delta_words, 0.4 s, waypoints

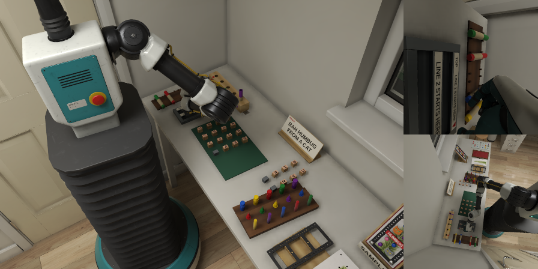R -92 1032 1187, 47 73 50, -83 17 52, 24, tips 15 20 124, 15 74 126, 6 44 74, -10 40 66, -22 39 59. Base. Camera 1850, -5 74 67, 100 7 0

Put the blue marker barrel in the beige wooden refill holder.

R left 59 down 12 away 22 tipnear 11 ccw 24 tipleft 4 open 1t500499500i500500500m500500500r500500500l500500500 B500500500
